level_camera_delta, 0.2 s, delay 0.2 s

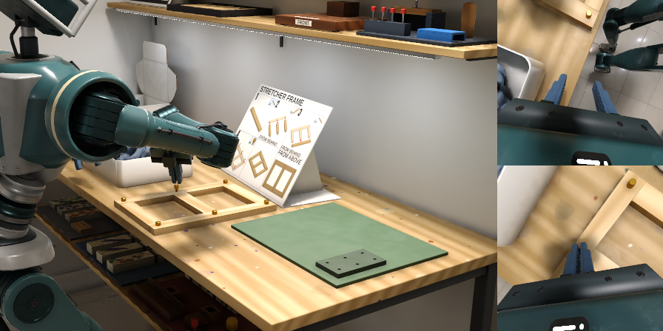R -195 589 1908, 7 91 41, 99 0 -17, 4. L -447 556 1936, 29 91 -30, -73 0 -69, 50. Base. Camera 1445, 0 28 96, 100 -1 0

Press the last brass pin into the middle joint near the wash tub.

R500507500500500500503 L500500500 B500500500
